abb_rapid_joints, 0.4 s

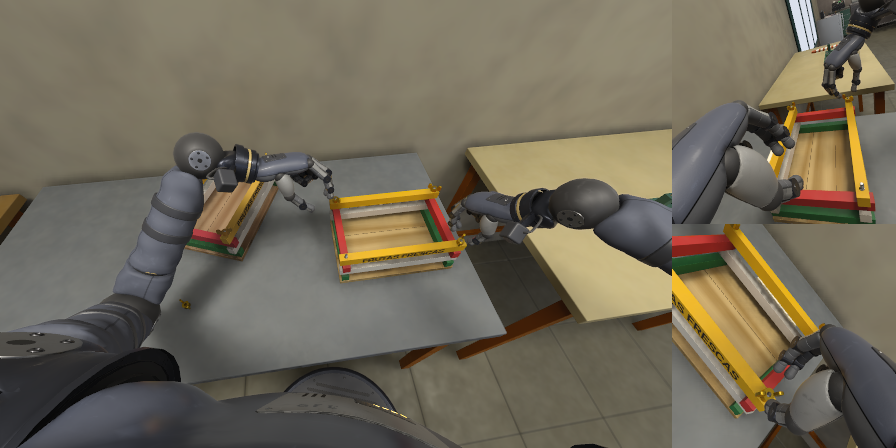R joints 75 66 -88 118 70 -47 16, 491 -210 147, -1 1 -100, 77 64 0, 30, tips 15 24 124, 24 69 125, 6 70 125, -10 40 66, -21 39 60. L joints 20 32 -8 121 78 -76 -4, 458 112 229, -4 -52 -85, -66 66 -37, 30, tips 15 -24 124, 24 -69 125, 6 -69 125, -10 -41 66, -22 -39 60. Torso joints 742. Base. Camera 122 13 623, 58 11 -81, 18 -98 0
T_ROB_R: MoveAbsJ [75.4,66.3,-87.8,117.6,70.4,-46.8,16.3], vmax, fine, tool0;
T_ROB_R: g_MoveTo 30.3;
T_ROB_R: Set_thumb [15.2,24.1,124.2];
T_ROB_R: Set_index [23.6,69.0,125.2];
T_ROB_R: Set_middle [6.3,69.9,125.2];
T_ROB_R: Set_ring [-9.6,40.2,66.4];
T_ROB_R: Set_little [-21.3,39.1,59.5];
T_ROB_L: MoveAbsJ [20.0,31.7,-7.7,120.8,77.9,-75.8,-4.1], vmax, fine, tool0;
T_ROB_L: g_MoveTo 30.1;
T_ROB_L: Set_thumb [15.2,-24.1,124.3];
T_ROB_L: Set_index [23.8,-69.2,125.4];
T_ROB_L: Set_middle [6.2,-69.1,125.3];
T_ROB_L: Set_ring [-10.1,-40.6,65.7];
T_ROB_L: Set_little [-21.6,-39.2,59.8];
Set_torso [741.5];
Set_base [0.0,0.0,0.0];

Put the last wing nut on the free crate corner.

T_ROB_R: MoveAbsJ [75.4,66.3,-87.8,117.6,70.3,-46.9,16.3], vmax, fine, tool0;
T_ROB_R: g_MoveTo 30.6;
T_ROB_R: Set_thumb [15.1,24.2,124.5];
T_ROB_R: Set_index [23.5,69.1,125.2];
T_ROB_R: Set_middle [6.1,70.5,125.0];
T_ROB_R: Set_ring [-9.6,40.2,66.6];
T_ROB_R: Set_little [-21.2,39.2,59.5];
T_ROB_L: MoveAbsJ [1.9,33.4,15.1,126.2,80.8,-81.1,-10.0], vmax, fine, tool0;
T_ROB_L: g_MoveTo 29.6;
T_ROB_L: Set_thumb [15.3,-24.0,124.1];
T_ROB_L: Set_index [23.7,-69.6,125.6];
T_ROB_L: Set_middle [6.1,-68.9,125.4];
T_ROB_L: Set_ring [-10.1,-40.5,65.8];
T_ROB_L: Set_little [-21.4,-39.2,59.9];
